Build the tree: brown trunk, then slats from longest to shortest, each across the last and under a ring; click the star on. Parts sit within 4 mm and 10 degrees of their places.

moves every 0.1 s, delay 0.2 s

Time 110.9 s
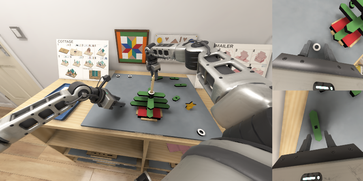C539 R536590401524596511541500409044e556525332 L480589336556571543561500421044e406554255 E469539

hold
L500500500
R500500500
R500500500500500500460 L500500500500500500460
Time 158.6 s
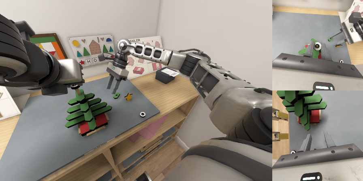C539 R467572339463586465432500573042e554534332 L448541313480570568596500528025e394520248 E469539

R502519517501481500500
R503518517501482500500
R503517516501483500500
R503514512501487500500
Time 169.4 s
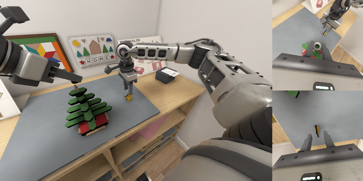C539 R489578346500600500447500585039e560524332 L451536313534571562587500452027e383518230 E469539

hold
L500501500
L500500500
hold
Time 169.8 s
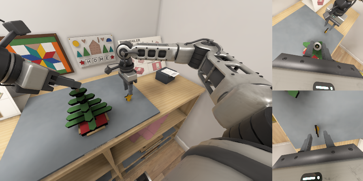C539 R489579346500600500447500585039e560524332 L449542312534571562588500452027e382521228 E469539

R500503499501500500495
R501509498501502500500 L500501500
R501516498 L500503500
R501521499 L500507500
R500522500 L499507500
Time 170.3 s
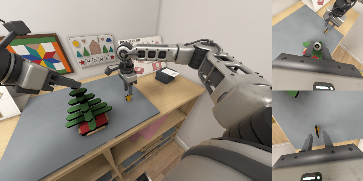C539 R489580346500600500448499585034e560525332 L449542313534571562588500452027e382521228 E469539

R500519500
R500513500
hold
hold
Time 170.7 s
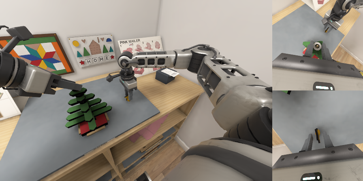C539 R489589345500600500449500586034e560529332 L449544312534571562588500452027e382522228 E469539

hold
R500500500500500500466 L500504500
L500508500
L500506500
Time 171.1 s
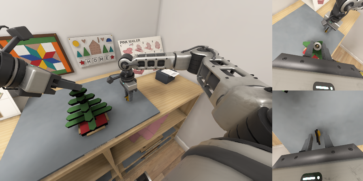C539 R489591345500600500449499586034e560529332 L449544313534571562588500452027e382522228 E469539

hold
hold
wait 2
R495488496 L500500500500500500517
R489476492
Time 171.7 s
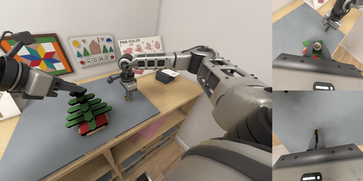C539 R489591345500600500449499586005e560529332 L449546312534571562588500452027e382524228 E469539

R480467483499500500500
R475464479 L498499499
R472463477 L490494493
R472462476e473479499 L478488485
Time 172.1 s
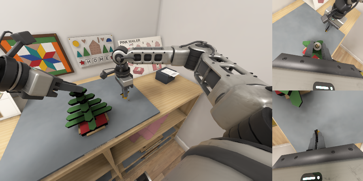C539 R483580340500600500449500586005e557526332 L449546312534571562588500452027e382524228 E469539

R473461477e473477497 L464489480
R475460478 L454493479
R475459479 L450494478
R475459479 L450493478
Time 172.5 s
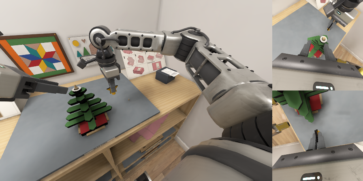C539 R472563330500600500449500586005e545517332 L437542306534571562588500452044e379523218 E469539

R476460479 L451493479
R475461479 L454495481
R473465477e472471482 L463497484e502500475
R473472477e473472480 L474497489e502498483
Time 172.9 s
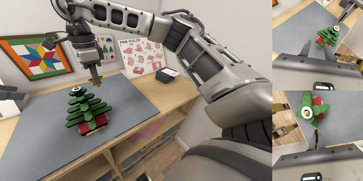C539 R461545321500600500449500586005e532508328 L416539296534571562588500452044e377526200 E469539

R477484481e477484484 L487498494
R483495487 L496500499500500500500
R490502494
R497504498
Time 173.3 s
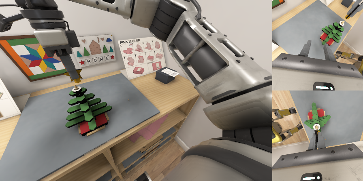C539 R450535312500600500449500586005e520498321 L406538292534571562587500451044e377526192 E469539

R500504500
hold
hold
hold
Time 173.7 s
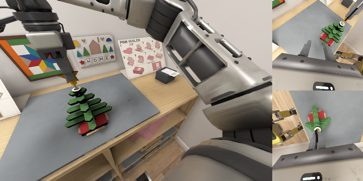C539 R448536311500600500449500586005e518498320 L406538292534571562587500452044e377526192 E469539

R500501500
R499502499
R499505499
R500507499
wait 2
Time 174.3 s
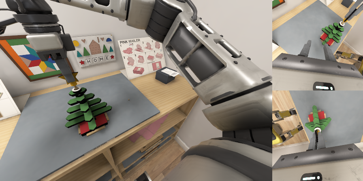C539 R448537311500600500449500586005e518498320 L406538292534571562588500452044e377526192 E469539

R500500500
hold
R500501500
R500503500
R500506500
R500508500
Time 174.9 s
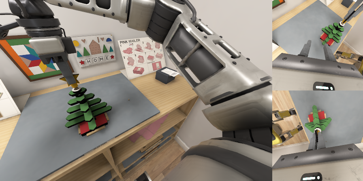C539 R448538311500600500449500586005e518499320 L406538292534571562587500452044e377526192 E469539

R500508500
R500508500
hold
R500505500
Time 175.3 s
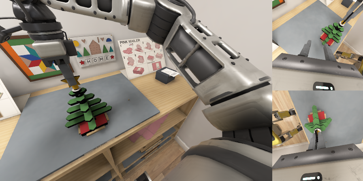C539 R448540311499600500449500586005e518500321 L406538292534571562587500452044e377526192 E469539

R500502500
hold
hold
R500500500500500500500
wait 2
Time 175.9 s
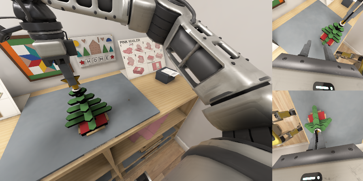C539 R448540311499600500449500586005e519500321 L406538292534571562588500452044e377526192 E469539

hold
R500500500500500500539
hold
hold
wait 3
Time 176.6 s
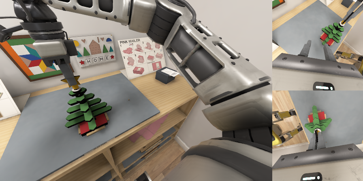C539 R448540311499600499449500586006e519500321 L406538292534571562587500452044e377526192 E469539

hold
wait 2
R503493502
R509484505
R521483513498500503500
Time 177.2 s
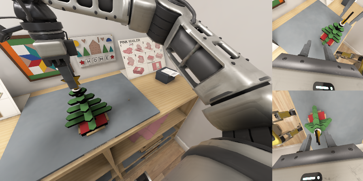C539 R448540311499600499449500586044e519500321 L406538292534571562587500452044e377526192 E469539

R533488520497500505500
R540492524496500506500
R541493524496500507500
R539494523496500506500
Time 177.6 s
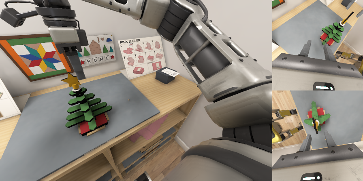C539 R457534316495600497449500586044e529499324 L406538292534571562587500452044e377526192 E469539

R537494522496500505500
R530495518497500504500
R522496513498500503500
R512498508499499502500
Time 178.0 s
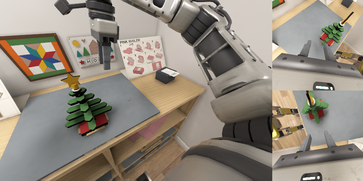C539 R474531326485598491449500586044e549504328 L406538292534571562587500452044e377526192 E469539

hold
hold
hold
R500500500
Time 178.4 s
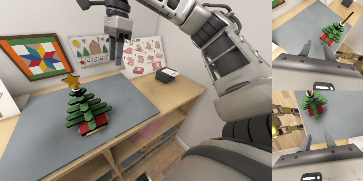C539 R480530330482598489448500586044e556506329 L406538292534571562588500452044e377526192 E469539

hold
hold
hold
hold
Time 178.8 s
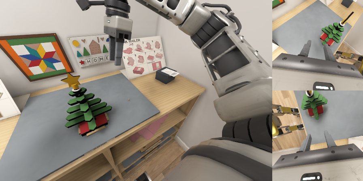C539 R480530330482598489448500586044e556506329 L406538292534571562588500452044e377526192 E469539

hold
hold
hold
hold
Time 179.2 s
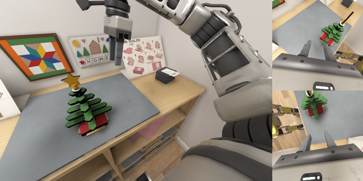C539 R480530330482598489448500586044e556506329 L406538292534571562587500452044e377526192 E469539

done
